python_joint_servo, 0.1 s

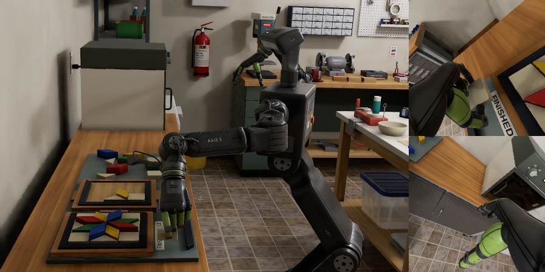R joints 137 91 -74 131 -65 104 -147, 248 -319 261, -1 0 -100, 97 26 -1, 96, tips 15 -12 123, 21 106 124, 4 106 125, -13 107 122, -28 104 102. L joints 76 106 -81 67 58 -80 80, 155 834 50, -1 1 -100, 42 -91 -1, 28, tips 16 -17 107, 16 -76 107, 6 -44 64, -9 -41 58, -21 -40 52. Torso joints 419. Base. Camera -286 1931 615, 30 -92 -25, -95 -32 4
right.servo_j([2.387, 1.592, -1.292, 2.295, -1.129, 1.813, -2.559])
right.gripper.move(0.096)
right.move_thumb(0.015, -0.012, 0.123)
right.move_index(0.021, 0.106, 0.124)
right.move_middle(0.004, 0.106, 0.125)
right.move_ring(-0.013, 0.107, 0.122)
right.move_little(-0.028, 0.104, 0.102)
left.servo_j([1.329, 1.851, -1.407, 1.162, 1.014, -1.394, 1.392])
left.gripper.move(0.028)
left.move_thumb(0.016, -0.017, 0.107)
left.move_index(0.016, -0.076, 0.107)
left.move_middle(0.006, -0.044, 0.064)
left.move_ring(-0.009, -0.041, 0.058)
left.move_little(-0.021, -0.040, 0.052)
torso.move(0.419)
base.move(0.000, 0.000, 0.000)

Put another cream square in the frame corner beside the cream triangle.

left.servo_j([1.318, 1.782, -1.316, 1.228, 0.965, -1.527, 1.464])
left.gripper.move(0.013)
left.move_thumb(0.017, -0.025, 0.106)
left.move_index(0.017, -0.069, 0.106)
left.move_middle(0.006, -0.045, 0.062)
left.move_ring(-0.010, -0.042, 0.057)
left.move_little(-0.021, -0.041, 0.052)
